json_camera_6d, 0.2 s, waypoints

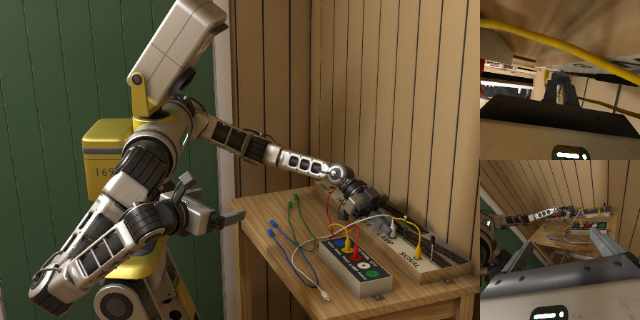R -46 92 1441, 62 -12 78, 76 33 -56, 110. L 392 179 1811, 54 66 -53, 81 -24 54, 11. Base. Camera 872, -3 -94 -35
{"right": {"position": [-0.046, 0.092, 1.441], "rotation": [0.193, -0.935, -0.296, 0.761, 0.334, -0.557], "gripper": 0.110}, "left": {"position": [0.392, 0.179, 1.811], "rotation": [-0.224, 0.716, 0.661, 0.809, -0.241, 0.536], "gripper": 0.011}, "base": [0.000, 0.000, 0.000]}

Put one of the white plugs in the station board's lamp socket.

{"right": {"position": [-0.045, 0.092, 1.442], "rotation": [0.194, -0.935, -0.296, 0.761, 0.334, -0.556], "gripper": 0.110}, "left": {"position": [0.388, 0.198, 1.822], "rotation": [-0.244, 0.698, 0.673, 0.812, -0.232, 0.535], "gripper": 0.000}, "base": [0.000, 0.000, 0.000]}
